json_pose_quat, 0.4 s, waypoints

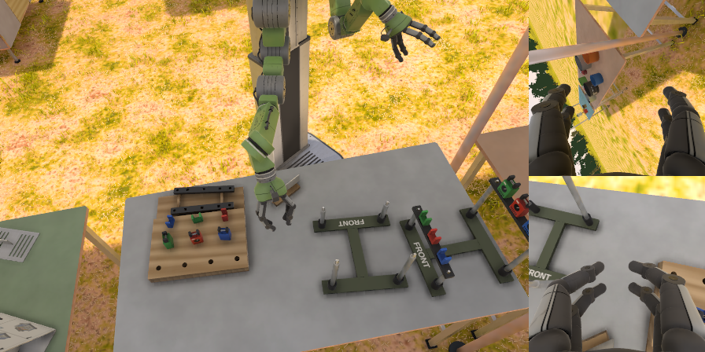R 501 -582 158, 50 -20 -84, -38 -93 0, 34, tips 19 -25 146, 18 25 146, -18 25 147, -18 -25 146. L 403 200 312, 73 25 -63, -66 3 -75, 126, tips 18 74 147, 18 -74 147, -18 -74 147, -18 74 147. Base. Camera 915 -897 1139, -48 33 -81, 66 75 -9
{"right": {"position": [0.501, -0.582, 0.158], "rotation": [0.054, 0.941, -0.185, 0.277], "gripper": 0.034, "thumb": [0.019, -0.025, 0.146], "index": [0.018, 0.025, 0.146], "middle": [-0.018, 0.025, 0.147], "ring": [-0.018, -0.025, 0.146]}, "left": {"position": [0.403, 0.200, 0.312], "rotation": [0.379, -0.665, 0.610, -0.205], "gripper": 0.126, "thumb": [0.018, 0.074, 0.147], "index": [0.018, -0.074, 0.147], "middle": [-0.018, -0.074, 0.147], "ring": [-0.018, 0.074, 0.147]}, "base": [0.000, 0.000, 0.000]}

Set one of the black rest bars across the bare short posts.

{"right": {"position": [0.504, -0.587, 0.154], "rotation": [0.052, 0.942, -0.186, 0.275], "index": [0.018, 0.026, 0.146]}, "left": {"position": [0.406, 0.194, 0.313], "rotation": [0.380, -0.665, 0.611, -0.202]}, "base": [0.002, -0.003, 0.000]}
